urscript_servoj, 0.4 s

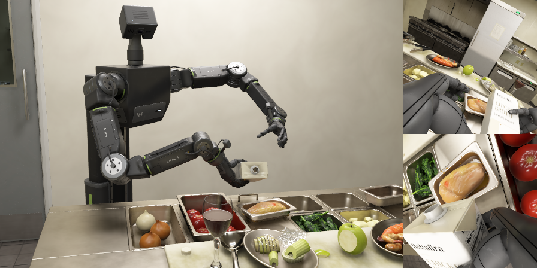R joints 28 20 -33 101 44 -67 141, 562 -6 127, 38 91 -16, 24 -26 -94, 54, tips 12 6 104, 18 72 105, 4 73 106, -11 74 102, -24 66 91. L joints 104 54 -139 83 -153 -44 -47, 556 204 209, -24 -90 -37, -97 26 0, 81, tips 12 11 103, 17 -89 104, 3 -90 105, -11 -90 102, -24 -88 86. Torso joints 842. Camera 1177 -1268 572, -52 82 -22, 84 54 2
servoj([0.4902, 0.3428, -0.5825, 1.7692, 0.7630, -1.1772, 2.4565]) # right
rq_move(83) # right
set_thumb([0.012, 0.006, 0.104]) # right
set_index([0.018, 0.072, 0.105]) # right
set_middle([0.004, 0.073, 0.106]) # right
set_ring([-0.011, 0.074, 0.102]) # right
set_little([-0.024, 0.066, 0.091]) # right
servoj([1.8199, 0.9423, -2.4250, 1.4463, -2.6663, -0.7712, -0.8193]) # left
rq_move(0) # left
set_thumb([0.012, 0.011, 0.103]) # left
set_index([0.017, -0.089, 0.104]) # left
set_middle([0.003, -0.090, 0.105]) # left
set_ring([-0.011, -0.090, 0.102]) # left
set_little([-0.024, -0.088, 0.086]) # left
set_torso([0.842])

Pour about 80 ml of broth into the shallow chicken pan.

servoj([0.6034, 0.2943, -0.5901, 1.6047, 0.8306, -1.1747, 2.3912]) # right
rq_move(132) # right
set_thumb([0.014, 0.033, 0.100]) # right
set_index([0.017, 0.060, 0.104]) # right
set_middle([0.004, 0.058, 0.104]) # right
set_ring([-0.011, 0.070, 0.102]) # right
set_little([-0.023, 0.064, 0.092]) # right
servoj([1.8195, 0.9439, -2.4248, 1.4484, -2.6665, -0.7710, -0.8210]) # left
set_thumb([0.013, 0.011, 0.103]) # left
set_middle([0.003, -0.089, 0.106]) # left
set_little([-0.024, -0.087, 0.086]) # left
